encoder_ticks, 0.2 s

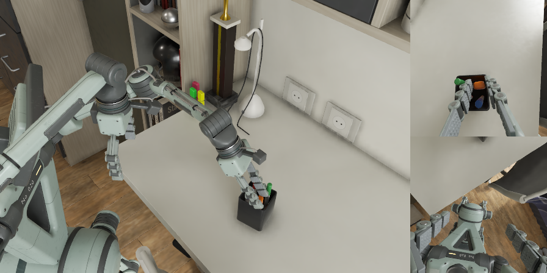R joints 155 17 -112 80 -30 104 -122, 406 -28 1118, 0 0 -100, 0 -100 0, 116. L joints 113 17 -91 67 92 -76 32, 731 2 965, 49 -19 -85, -34 -94 1, 30. Torso joints 199. Camera 638 -619 1786, -5 71 -70, 100 8 0
3817,2242,776,2959,1707,3231,661,116,3330,2237,1009,2807,3094,1185,2415,30,199

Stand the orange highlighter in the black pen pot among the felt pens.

3817,2243,776,2963,1707,3229,662,116,3347,2230,1001,2791,3112,1181,2405,30,201
